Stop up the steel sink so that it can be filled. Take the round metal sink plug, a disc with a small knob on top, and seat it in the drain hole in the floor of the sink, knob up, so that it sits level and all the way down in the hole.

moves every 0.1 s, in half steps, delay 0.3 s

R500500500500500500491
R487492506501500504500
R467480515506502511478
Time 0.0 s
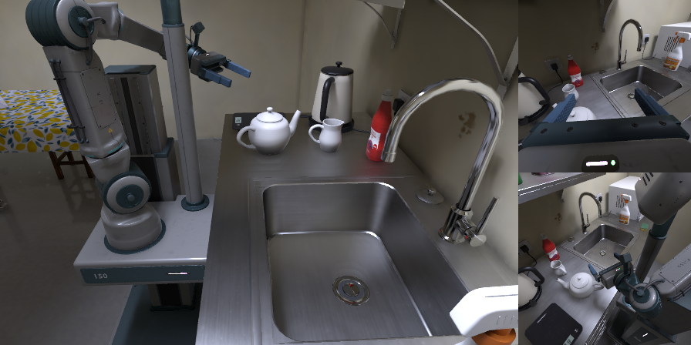C532 R484563475587529461460497409110e400521420

R441466523509504516500
R425456526512506522485
R414452526514504527500
R409450521515504529487
R405452512515502531500
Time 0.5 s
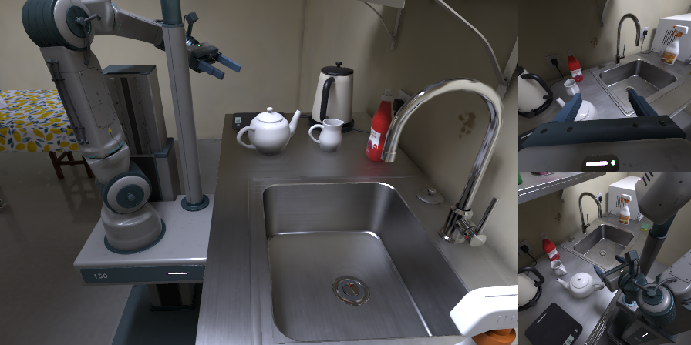C532 R476558478584538461458498409074e399522419

R402454502515500531491
R403458484513498531500e477504470
R404466466513496529496e467508456
R414476445512494526500
R425486427510490524500
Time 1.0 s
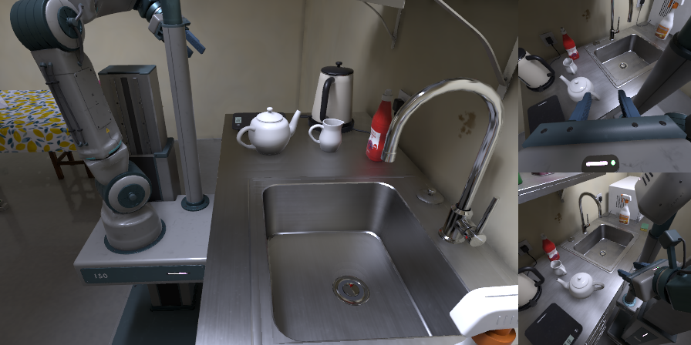C532 R451546482570563467457499409050e395522416

R439496415507488521500
R451504408505486517500e427542419
R459510404506486515500
R464514401506488513500e434556422
R477518399504488513500e443556428
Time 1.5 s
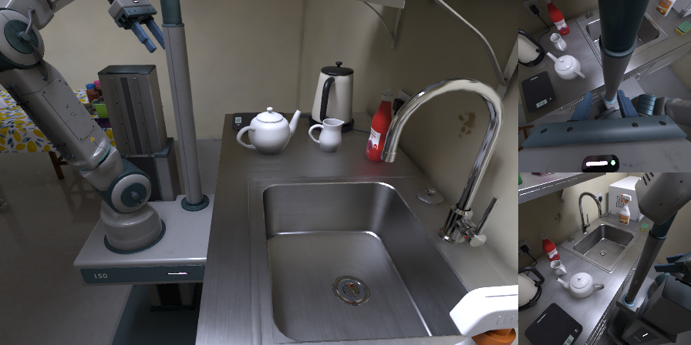C532 R431542462556580480467499406046e378529395

R488524401502490512500e452556433
R504530403502492511500e455556444
R522536406503494509500e466554448
R541540416501496504500e468544464
R559542427500496502500e475532478
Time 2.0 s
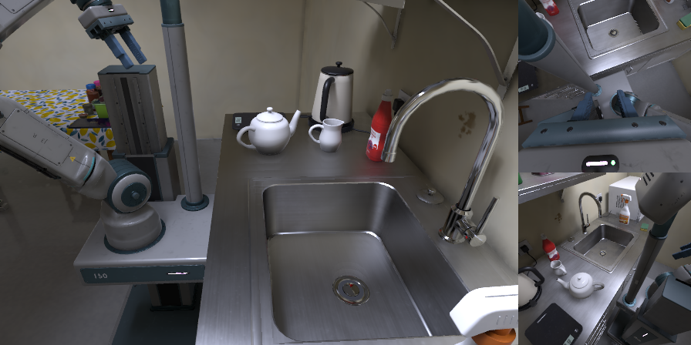C532 R426547436549587489477500403046e364544376

R573544441500498502500
R583544453
R593544465
R597542478
R598540486
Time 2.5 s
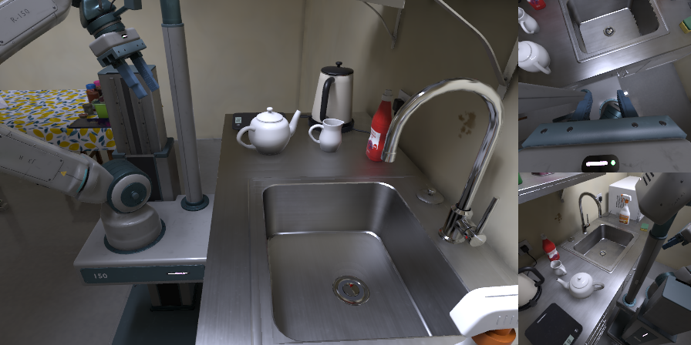C532 R439557419546588491480500402046e360551370

R599538492500500500500e547466508
R592532497e549466510
R579528499
R553518501498500498500
R524506502
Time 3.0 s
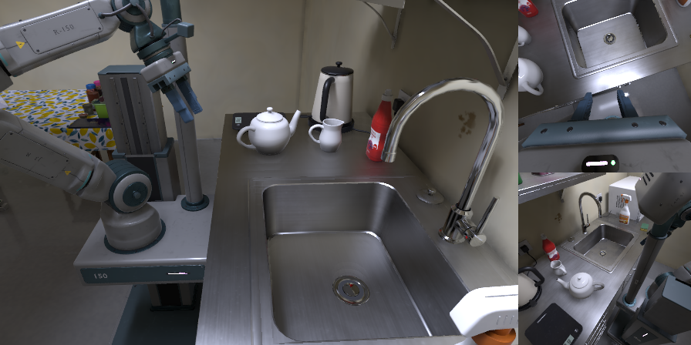C532 R466569414545589491481500402046e371544370

hold
hold
hold
R502500500
R508502499
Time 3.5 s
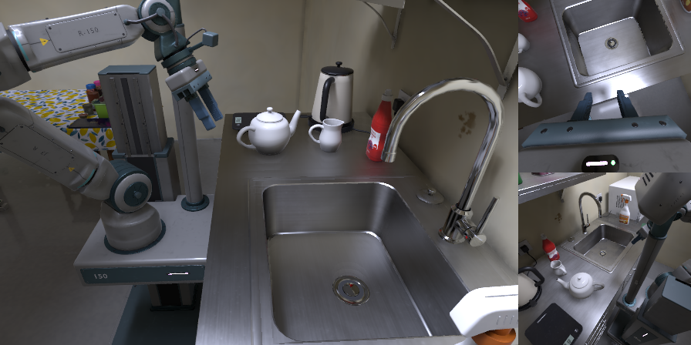C532 R473571414546588491481500402046e375541372

R533510499
R562518502500502498500
R589524503e554462531
R599528503500502498500e565458537
R605530502501502496500e569458546
R607530504499502496500e569456562
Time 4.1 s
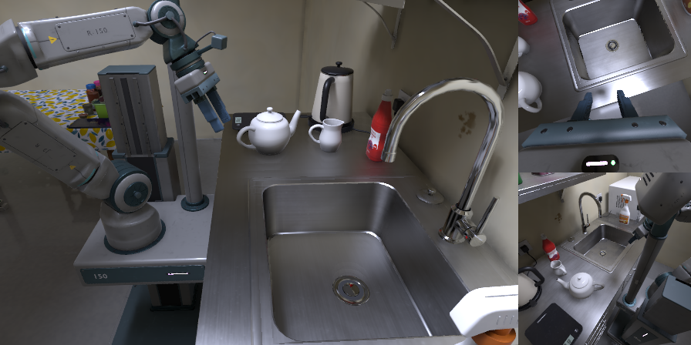C532 R479573414546588491480500402046e378538375

R607530504e567456584
R607530504501502496500
R607530504501502496500
R607528506
R608528508499500496500
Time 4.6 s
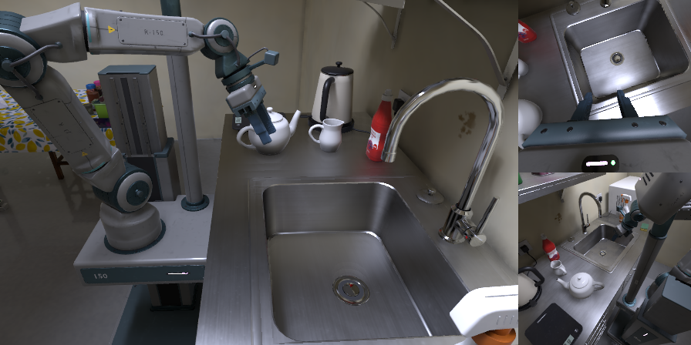C532 R506581415547588489478500402046e396527390

R608526510
R608526510e601510623
R609526512e606522593
R614530509502502498500e613532564
R615532515e609536539
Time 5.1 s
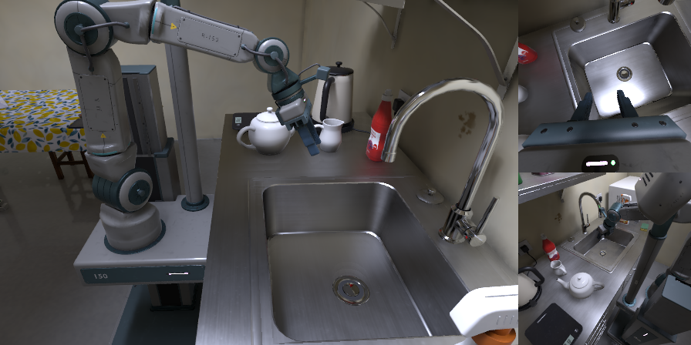C532 R533589416549587489478500403046e418522419

R607526516501500496500e599538513
R605524516e598542498
R606526520e597548490
R606526522e599556492
R604526520
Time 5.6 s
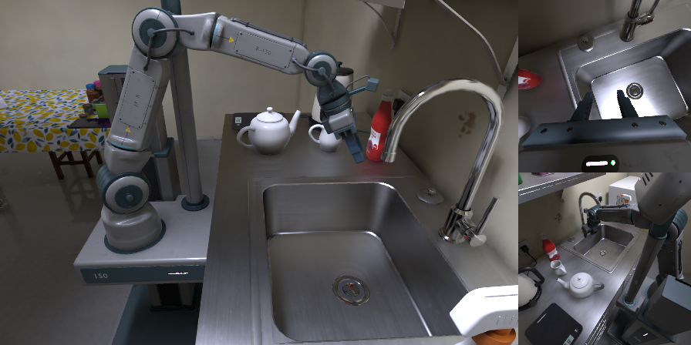C532 R561595420549586488477500403046e445529434

R602528519
R592532518
R579534513
R558532508
R538528500
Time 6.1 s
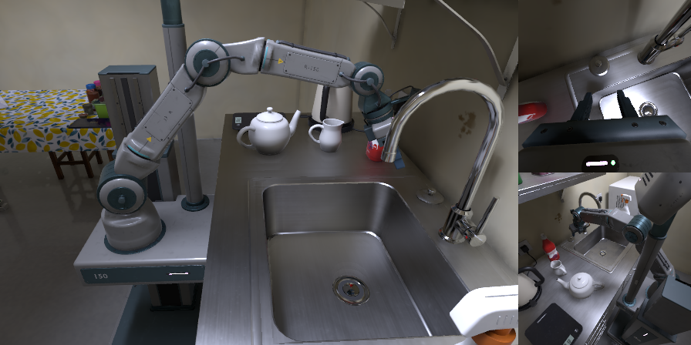C532 R591603425550586488477500403046e475549434

R520516499
hold
R502500500
hold
hold
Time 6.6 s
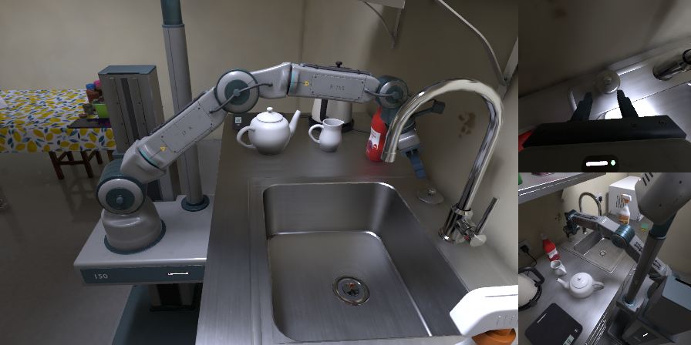C532 R602610426550586488477500403046e484559433

hold
R513512492500500500497
R527528484
R536542480500500500496
R533540483500500500496
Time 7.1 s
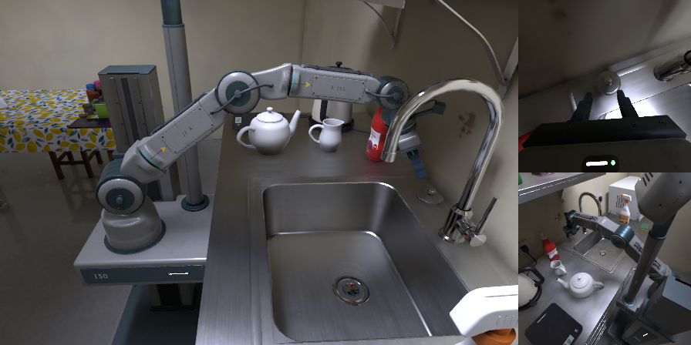C532 R602610426551586488477500403046e484559433

R526534488
R520532491
R513524494
R507516497
R502508498
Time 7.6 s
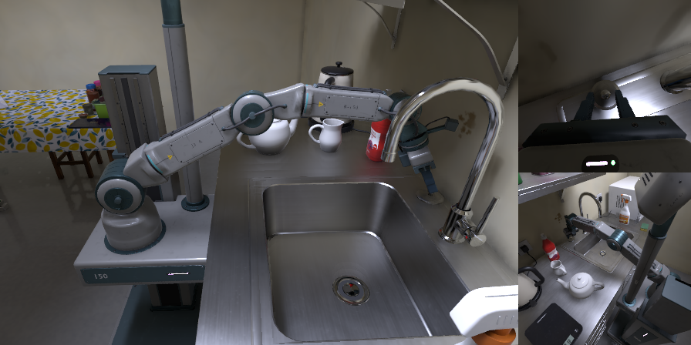C532 R610620422550586488477500403039e492571430

R500502500
hold
R500500500500500500494
hold
hold
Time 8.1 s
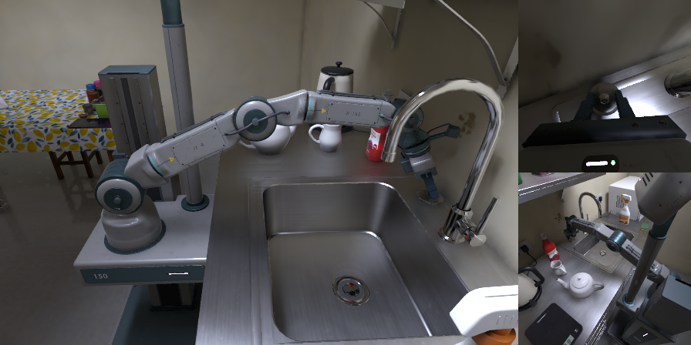C532 R612623421550586488477500403039e494574429

hold
R500500500500500500467
hold
hold
hold
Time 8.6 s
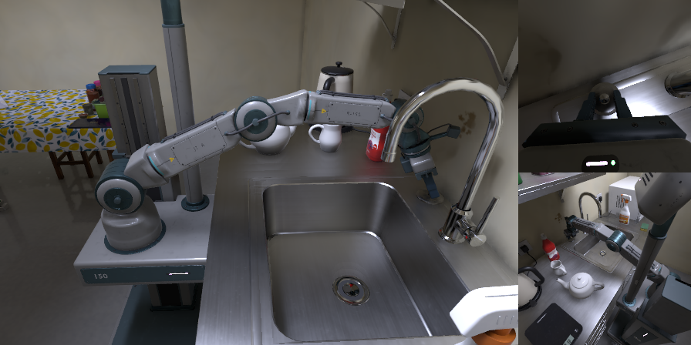C532 R612623421550586488477500403020e494574429

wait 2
R494480499
R483460495500502500500
R456444484500504500500e460430511
R429446476500508500500
R408458468500510500500
R397478462500512500500
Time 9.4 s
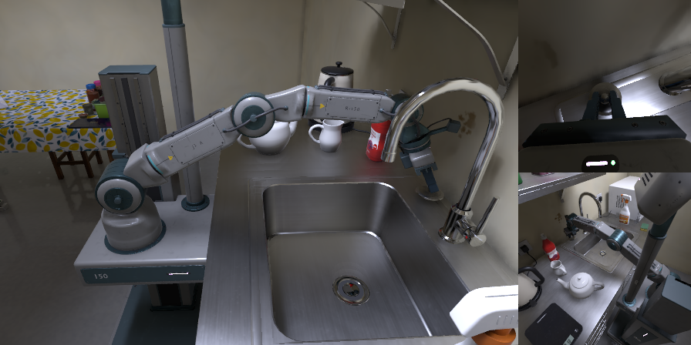C532 R609618421550586488476500403019e493572429

R394502458500514502500
R394520456500516502500
R406546456500516502500
R418566456500516502500
R433582454500514502500
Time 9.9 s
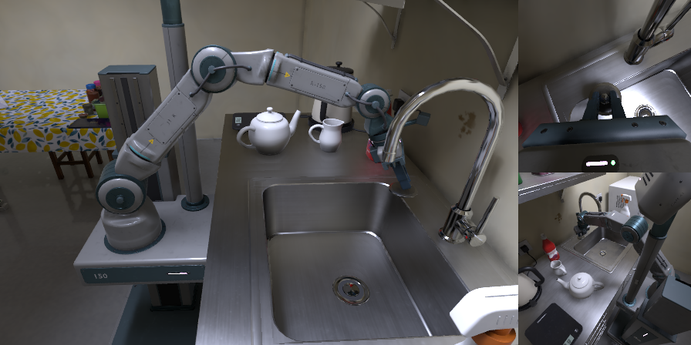C532 R583613410549585482465500406019e468543431

R439586451500514502500
R443584444500512500500
R445582440500512500500e506502477
R450580437500510500500e513506470
R456580438500508500500e522512467
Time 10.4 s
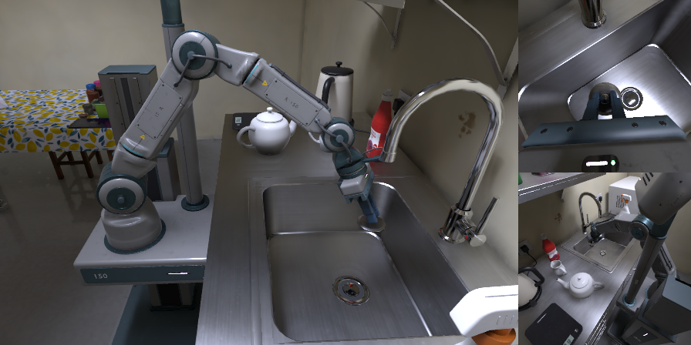C532 R565633397546586476454500411019e463538430

R469576446500506500500e527518470
R480570460500504500500e532524477
R492558476e531526487
R498542489500502500500e525522494
R501522494e514514498
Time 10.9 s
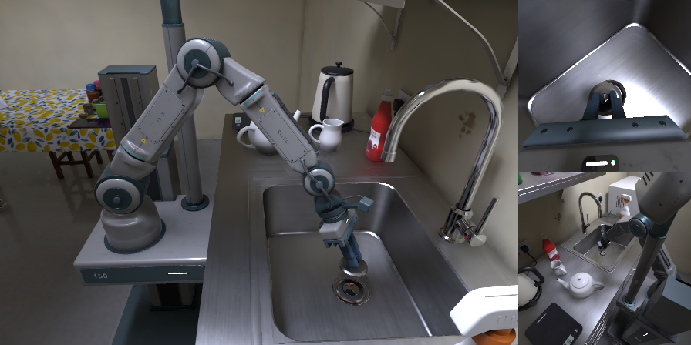C532 R555651384544586473448500415019e467541423

R502510498e508506499
Re502502500
hold
hold
hold
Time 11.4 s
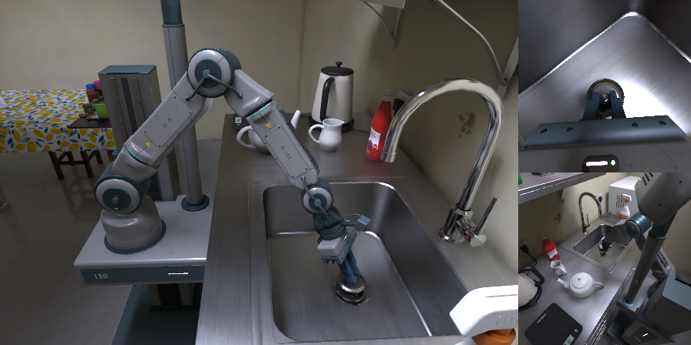C532 R555659381544586473447500415019e473545421

R500502500
R500506498
R500510498
R502510498
R502510500
R502512498
R500512498
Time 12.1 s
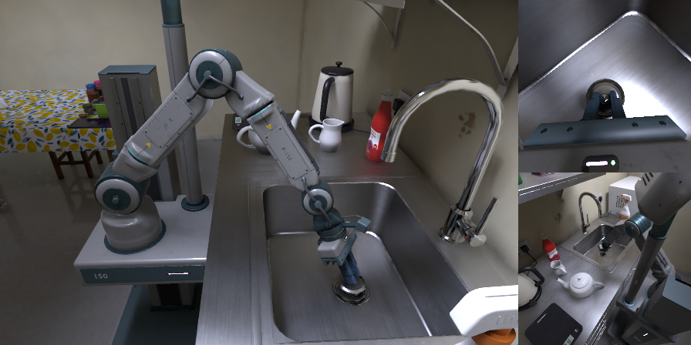C532 R555661381544586473447500415019e473546421

R500510498
R500510500
R500512500
R500512500
R500510500
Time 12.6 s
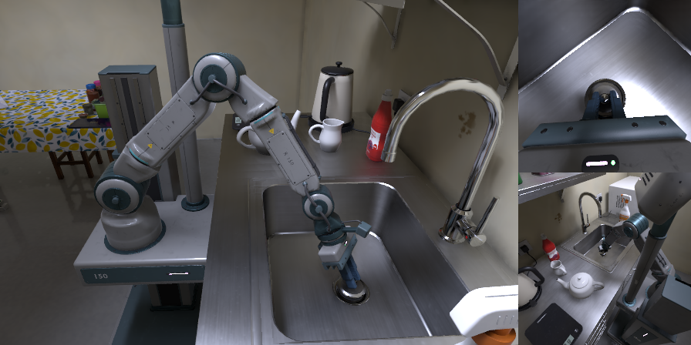C532 R556664381544586473447500415019e475548421

R500510500
R500510500
R500514500
R500500500
hold
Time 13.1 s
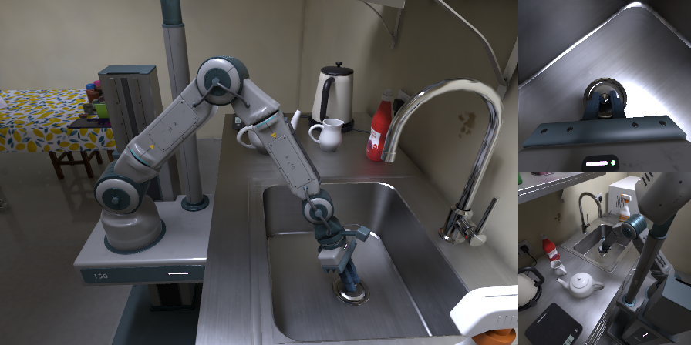C532 R556666381544586473447500415019e477550421

hold
hold
hold
hold
R498500500500500502527
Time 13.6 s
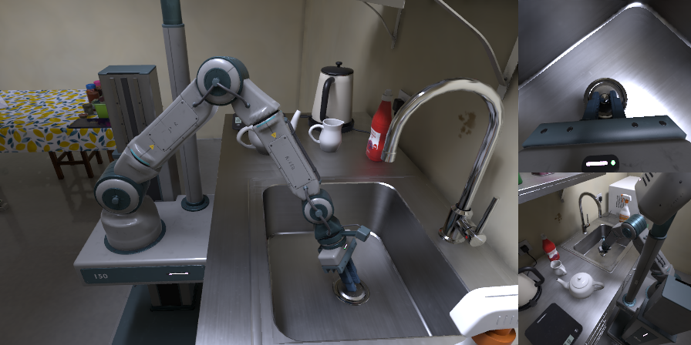C532 R556666381544586473447500415019e477550421

hold
R500500500500500500500
hold
R495492503
R487474508
R474450512500500500506
R463428516
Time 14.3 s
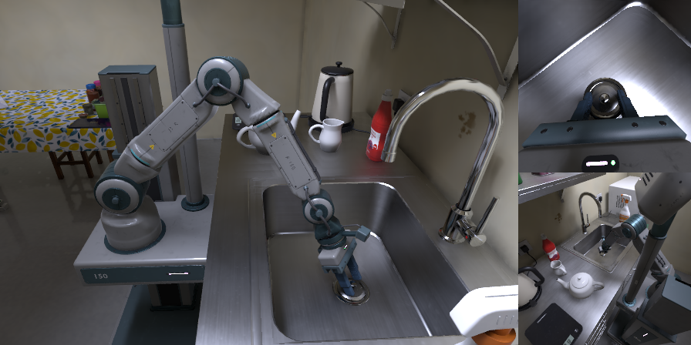C532 R556666381544586473447500415046e477549421

R454412519500500500509
R450402518
R449400514500500500509
R449400514e403448510
R451404514500500502506
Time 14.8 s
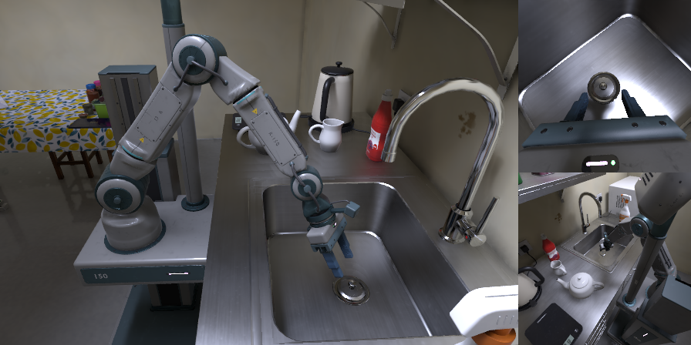C532 R547650385544586473447500415061e465539424

R455414513
R463428506500500502504
R471444505
R481460505
R491482503
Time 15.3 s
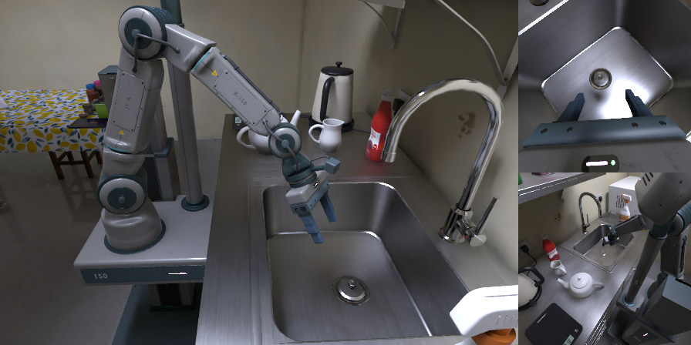C532 R534624388544586473447500415080e437525424

hold
R500500500
hold
hold
hold
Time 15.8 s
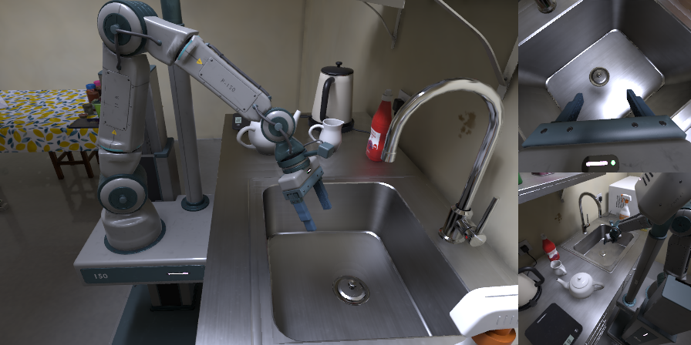C532 R532619389543586473447500415080e432524422

hold
hold
hold
hold
hold
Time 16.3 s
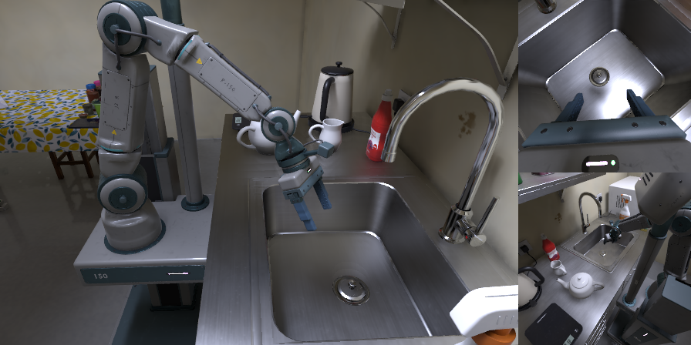C532 R531619389543586473447500415080e432524422

hold
hold
hold
hold
hold
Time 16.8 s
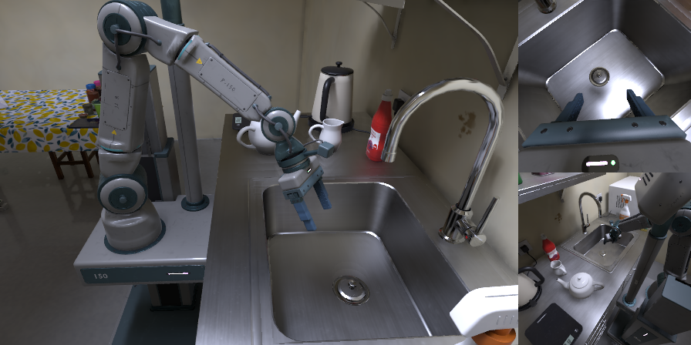C532 R531619389543586473447500415080e432524422

done
